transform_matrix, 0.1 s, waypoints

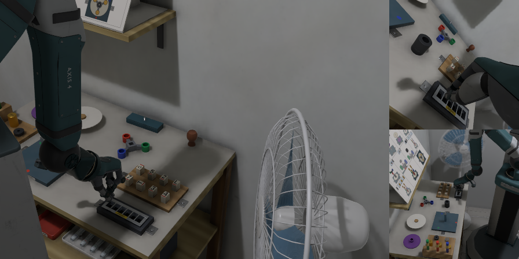R 151 -352 55, -9 -6 -99, 36 -93 2, 0, tips 15 39 125, 17 50 125, 6 43 73. Camera -525 -35 785, 62 -52 -59, -62 -79 4
matrix: 0.928 0.360 -0.094 0.151 0.356 -0.933 -0.061 -0.352 -0.110 0.023 -0.994 0.055; gripper: 0.000; thumb: 0.015 0.039 0.125; index: 0.017 0.050 0.125; middle: 0.006 0.043 0.073

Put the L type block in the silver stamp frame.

matrix: 0.929 0.358 -0.096 0.150 0.354 -0.933 -0.061 -0.351 -0.112 0.023 -0.993 0.091; thumb: 0.015 0.042 0.124; index: 0.017 0.051 0.125; middle: 0.006 0.043 0.074
